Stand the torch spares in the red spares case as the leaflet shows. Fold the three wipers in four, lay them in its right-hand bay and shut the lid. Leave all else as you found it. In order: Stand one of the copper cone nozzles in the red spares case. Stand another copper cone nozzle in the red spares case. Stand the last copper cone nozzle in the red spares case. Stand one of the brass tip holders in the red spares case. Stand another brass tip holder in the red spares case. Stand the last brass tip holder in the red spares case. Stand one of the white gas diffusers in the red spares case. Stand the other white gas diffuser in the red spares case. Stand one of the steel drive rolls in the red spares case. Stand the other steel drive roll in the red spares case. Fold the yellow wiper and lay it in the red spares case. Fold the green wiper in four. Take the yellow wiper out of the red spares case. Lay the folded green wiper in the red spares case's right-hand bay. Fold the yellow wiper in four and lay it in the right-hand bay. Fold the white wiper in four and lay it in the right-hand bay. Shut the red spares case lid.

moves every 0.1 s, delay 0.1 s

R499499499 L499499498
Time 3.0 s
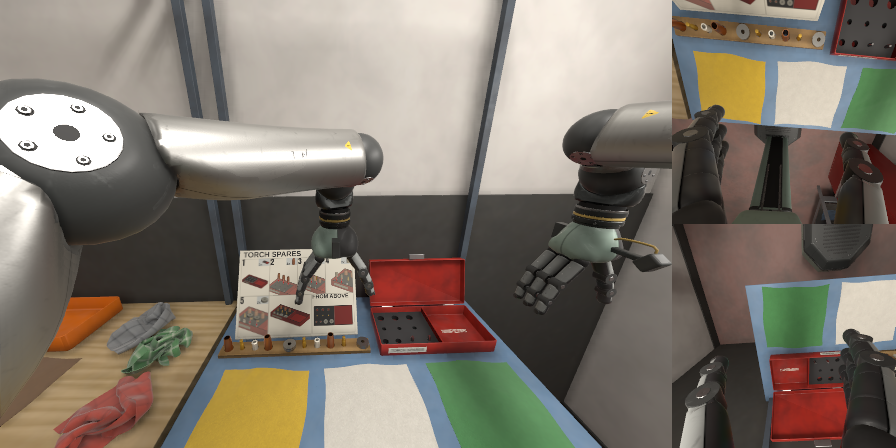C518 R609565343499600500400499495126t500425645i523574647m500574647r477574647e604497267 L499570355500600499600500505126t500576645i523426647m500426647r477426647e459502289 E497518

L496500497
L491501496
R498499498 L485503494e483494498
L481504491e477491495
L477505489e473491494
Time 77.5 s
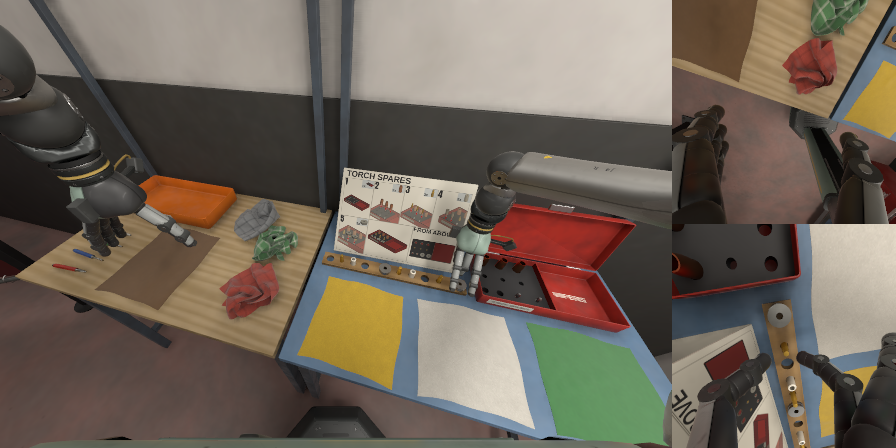C545 R587641349497599489472489405028t500476645i523602629m500522646r477603629e621544297 L410584322500600500600500501126t500576645i523426647m500426647r477426647e374505258 E500545

R490518498
R496519498
R499514499
R501507499
R501502499
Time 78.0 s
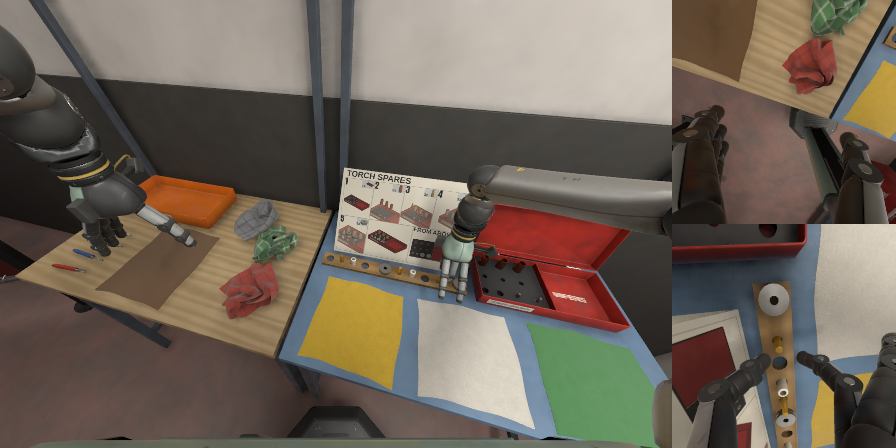C545 R583649349497599488476487404028t500476645i523602629m500522646r477603629e619548299 L410584322500600500600500501126t500576645i523426647m500426647r477426647e374505258 E500545

hold
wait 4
R501499499
hold
hold
hold
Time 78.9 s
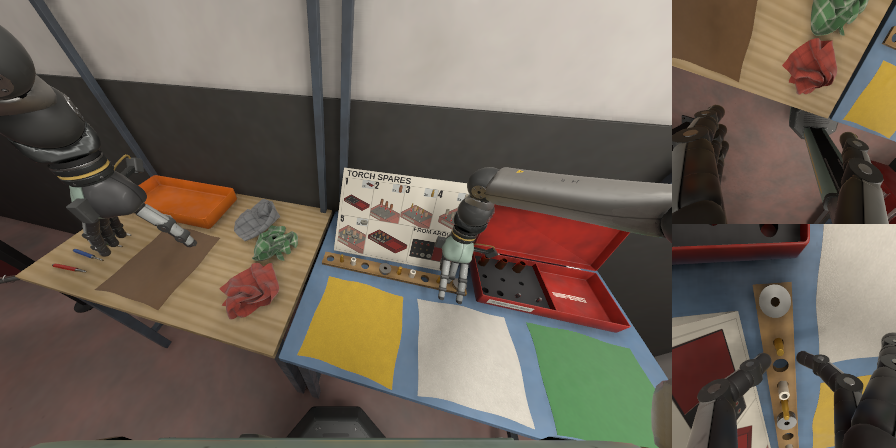C545 R584650349497599488476488404028t500476645i523602629m500522646r477603629e620548299 L410584322500600500600500501126t500576645i523426647m500426647r477426647e374505258 E500545

R500502500
R500504501
R500506501
R500508501e495501505
R500509500
R500508499
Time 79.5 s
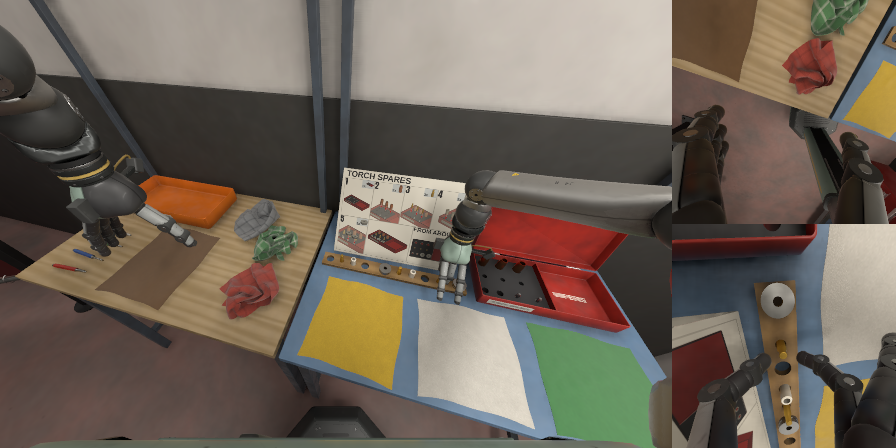C545 R584654350497599488476487404028t500476645i523602629m500522646r477603629e618549301 L410584322500600500600500501126t500576645i523426647m500426647r477426647e374505258 E500545

R500507498
R500505498
hold
R500500499
hold
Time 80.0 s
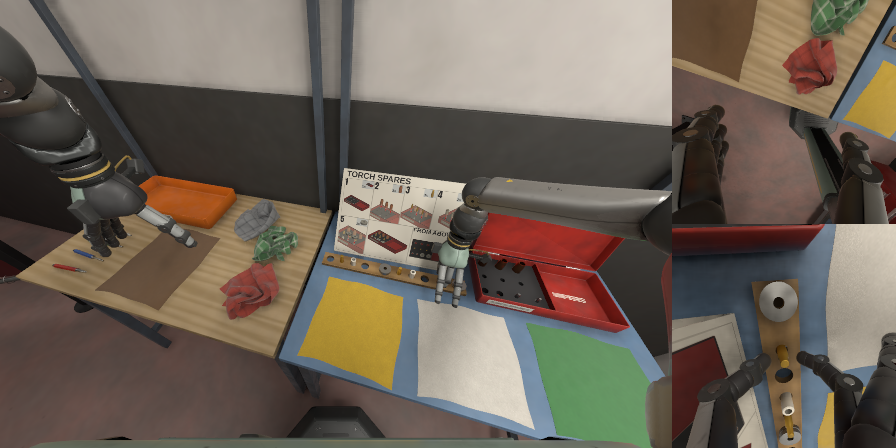C545 R583657349497599488476488404028t500476645i523602629m500522646r477603629e618551301 L410585322500600500600500501126t500576645i523426647m500426647r477426647e374505258 E500545

hold
Rt500503500m500497500
Rt500504500m500496500
Rt500504500m500496500
Rt500504500m500496500
Rt500504500m500496500
Rt500504500m500496500
Rt500504500m500496500
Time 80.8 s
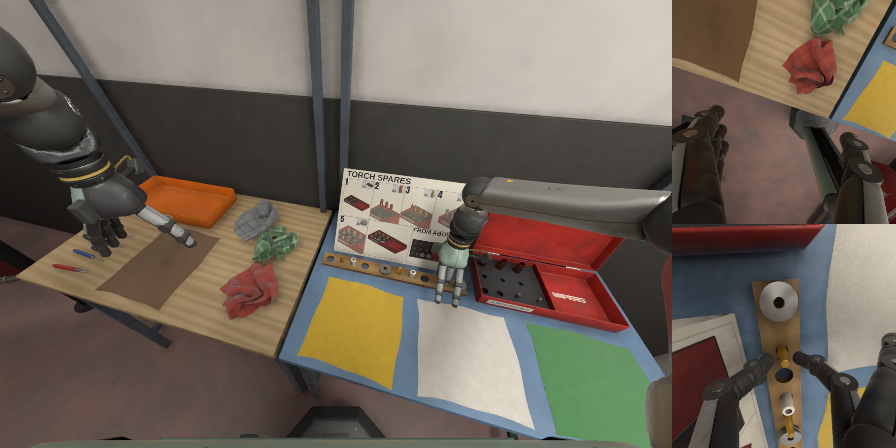C545 R583657349497599488476488404017t500481645i523602629m500516646r477603629e618551301 L410585322500600500600500501126t500576645i523426647m500426647r477426647e374505258 E500545

Rt500504500m500496500
Rt500504500m500496500
Rt500504500m500496500
Rt500501500m500498500
Rt500503498i500498502m500493497r500498501
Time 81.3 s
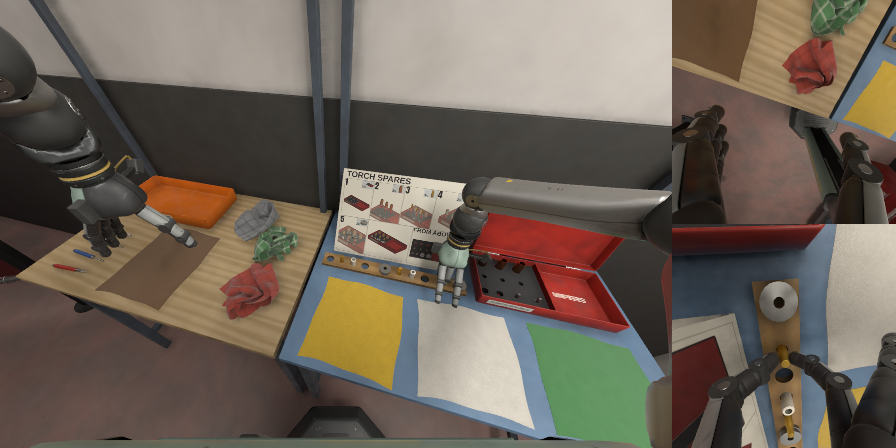C545 R583657350497599488476488404009t500486645i523602629m500512647r477603629e618551301 L410585322500600500600500501126t500576645i523426647m500426647r477426647e374505258 E500545

Rt500506497i500494505m500489495r500495504
Rt500507497m500488495r500494505
Rt500508497i500494505r500494505
Ri500494505r500494505
Ri500493505r500494505
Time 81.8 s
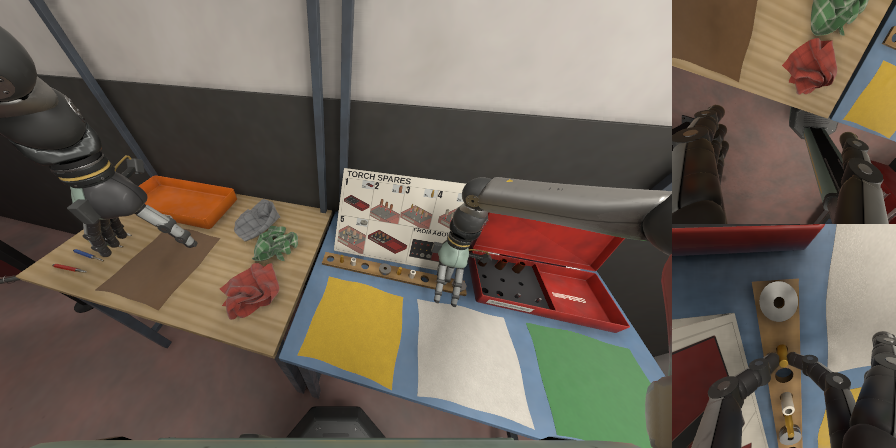C545 R583657350497599488476488404005t500487644i523596635m500510646r477595635e618551301 L410585322500600500600500501126t500576645i523426647m500426647r477426647e374505258 E500545

Ri500493505r500493505
Ri500494504r500493504
Ri500494504m500489495r500496503
Rr500496503
Rr500495503
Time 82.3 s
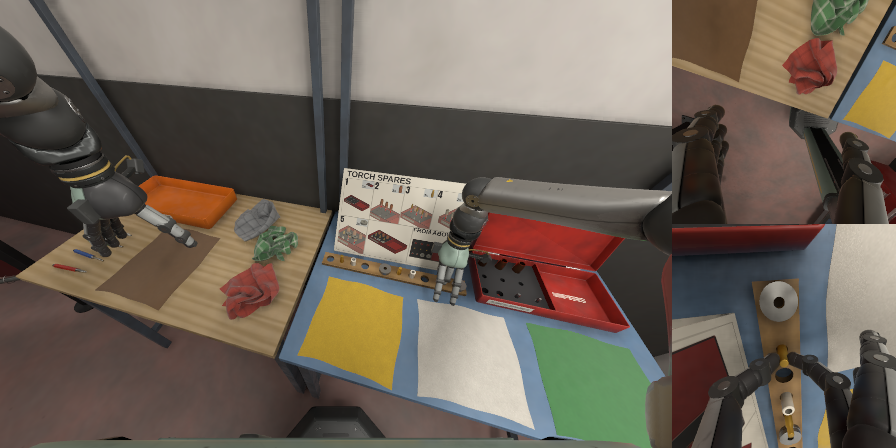C545 R583657350497599488476488404005t500487644i523586642m500510646r477589640e618551301 L410585322500600500600500501126t500576645i523426647m500426647r477426647e374505258 E500545

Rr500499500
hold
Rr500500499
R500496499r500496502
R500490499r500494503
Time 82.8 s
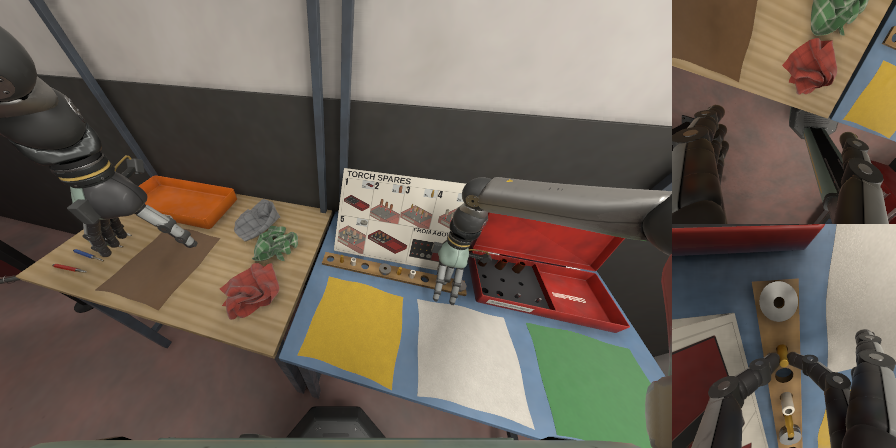C545 R583656349497599488476488404005t500487644i523585642m500510646r477585642e618550301 L410585322500600500600500501126t500576645i523426647m500426647r477426647e374505258 E500545

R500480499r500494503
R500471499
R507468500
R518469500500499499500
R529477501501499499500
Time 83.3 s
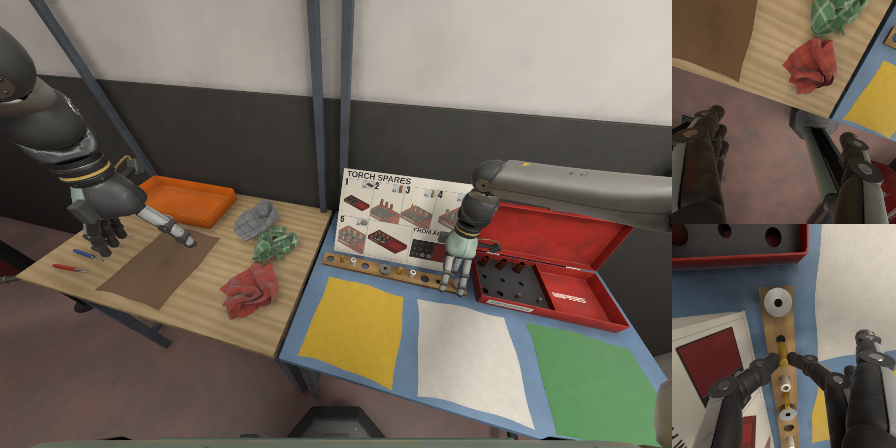C545 R587642350497599489477488404005t500487644i523585642m500510646r477579645e621544297 L410585322500600500600500501126t500576645i523426647m500426647r477426647e374505258 E500545

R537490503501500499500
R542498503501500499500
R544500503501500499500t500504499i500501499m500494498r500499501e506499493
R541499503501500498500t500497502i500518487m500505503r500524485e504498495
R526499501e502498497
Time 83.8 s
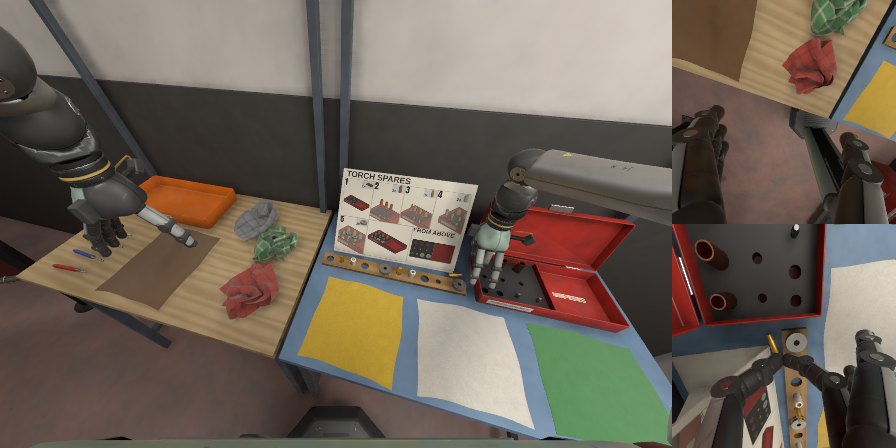C545 R609640352499600491477491403000t500490643i523588641m500505644r477582643e625543292 L410585322500600500600500501126t500576645i523426647m500426647r477426647e373505258 E500545

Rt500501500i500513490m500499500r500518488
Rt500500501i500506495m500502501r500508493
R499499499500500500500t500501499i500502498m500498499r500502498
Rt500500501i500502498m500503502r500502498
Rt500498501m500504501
